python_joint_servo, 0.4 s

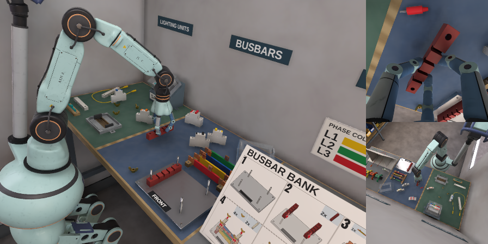R joints 22 5 113 6 51 60, 370 -148 61, 1 0 -100, 9 -100 0, 32, tips 0 -17 149, 23 16 148, -23 16 147. Torso joints 152. Base. Camera -229 -891 654, 61 62 -50, 74 -66 9
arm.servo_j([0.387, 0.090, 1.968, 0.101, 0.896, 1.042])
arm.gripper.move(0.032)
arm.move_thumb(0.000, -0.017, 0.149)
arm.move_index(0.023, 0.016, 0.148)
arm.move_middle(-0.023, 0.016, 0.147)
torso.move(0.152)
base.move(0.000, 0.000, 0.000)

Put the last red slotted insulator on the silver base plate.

arm.servo_j([0.465, 0.005, 1.895, 0.099, 1.035, 0.988])
arm.gripper.move(0.018)
arm.move_thumb(0.000, 0.001, 0.141)
arm.move_index(0.021, 0.008, 0.145)
arm.move_middle(-0.020, 0.005, 0.144)
